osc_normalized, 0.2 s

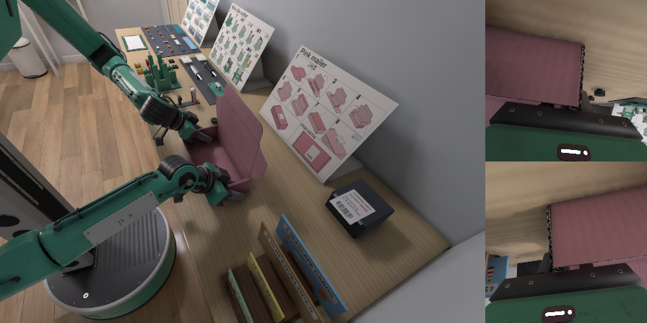R 556 -262 26, 70 8 -71, -11 99 0, 35. L 526 -1 25, 70 7 -71, -9 100 0, 31. Base. Camera 421 -621 569, 26 63 -74, 94 -32 5

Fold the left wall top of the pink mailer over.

[-0.019, -0.013, 0.205, 0.017, 0.021, -0.031, 0.37, -0.027, -0.005, 0.199, 0.007, 0.000, -0.026, 0.44, 0.000, 0.000, 0.000]
